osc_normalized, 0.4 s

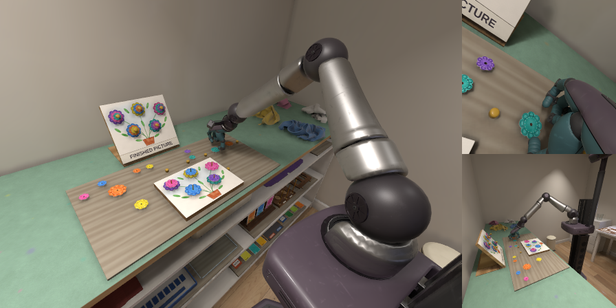R 713 -28 32, 0 0 -100, 100 10 0, 30, tips 15 16 107, 16 79 108, 6 43 74, -10 40 66, -22 40 59. Base. Camera -3 366 542, 69 -47 -56, -51 -86 9

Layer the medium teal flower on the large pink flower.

[0.002, -0.001, -0.107, 0.000, 0.000, 0.000, 0.37, 0.000, 0.000, 0.000, 0.000, 0.000, 0.000, 0.000, 0.000, 0.000, 0.000, 0.000, 0.000, 0.000, 0.000, 0.000, 0.000, 0.000, 0.000]
